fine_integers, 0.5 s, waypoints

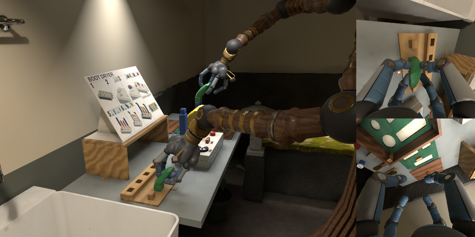R 680 -458 268, 51 -18 -84, 85 21 48, 70, tips 0 -45 178, 45 0 179, 0 45 179, -45 0 179. L 720 287 77, 57 -5 -82, 63 66 40, 32, tips 0 26 178, 26 -1 178, 1 -26 178, -27 1 178. Base. Camera 416 1149 555, 27 -92 -28, -96 -27 -3
68039,-45752,26848,16723,19758,2713,6980,0,-4490,17841,4500,-31,17883,7,4450,17860,-4501,1,17878,71966,28747,7700,10702,23173,2749,3238,0,2607,17778,2617,-97,17829,111,-2591,17762,-2735,94,17834,0,0,0

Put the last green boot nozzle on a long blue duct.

68031,-45735,26858,16724,19759,2715,6967,0,-4499,17840,4511,-31,17877,7,4461,17855,-4510,1,17872,71155,25167,25908,10803,23366,2702,1768,0,1325,17086,535,415,16734,-159,-778,16856,-509,-199,16715,7,4,0
